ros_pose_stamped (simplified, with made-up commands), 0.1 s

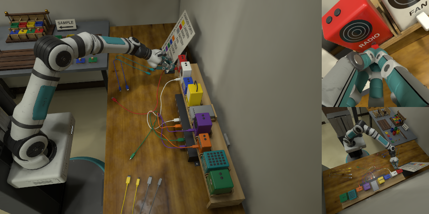R 686 436 125, 81 0 -59, -59 0 -81, 5, tips 0 -9 149, 8 -2 151, 7 9 152, -5 10 152, -7 -1 151. Base. Camera 509 -465 906, 8 62 -78, 99 -12 1
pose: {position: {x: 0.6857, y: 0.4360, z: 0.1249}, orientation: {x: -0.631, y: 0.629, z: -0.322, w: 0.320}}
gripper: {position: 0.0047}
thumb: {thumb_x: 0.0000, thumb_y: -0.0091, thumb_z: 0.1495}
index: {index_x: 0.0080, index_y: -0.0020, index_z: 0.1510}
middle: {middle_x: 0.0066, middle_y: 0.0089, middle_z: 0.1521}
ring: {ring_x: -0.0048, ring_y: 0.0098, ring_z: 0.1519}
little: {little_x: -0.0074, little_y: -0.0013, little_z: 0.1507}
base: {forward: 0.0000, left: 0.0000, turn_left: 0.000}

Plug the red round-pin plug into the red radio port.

pose: {position: {x: 0.6922, y: 0.4349, z: 0.1247}, orientation: {x: -0.629, y: 0.628, z: -0.325, w: 0.323}}
gripper: {position: 0.0000}
thumb: {thumb_x: 0.0000, thumb_y: 0.0025, thumb_z: 0.1435}
index: {index_x: -0.0071, index_y: 0.0027, index_z: 0.1440}
middle: {middle_x: -0.0050, middle_y: -0.0063, middle_z: 0.1431}
ring: {ring_x: 0.0049, ring_y: -0.0064, ring_z: 0.1431}
little: {little_x: 0.0067, little_y: 0.0020, little_z: 0.1440}
base: {forward: 0.0000, left: 0.0001, turn_left: 0.000}
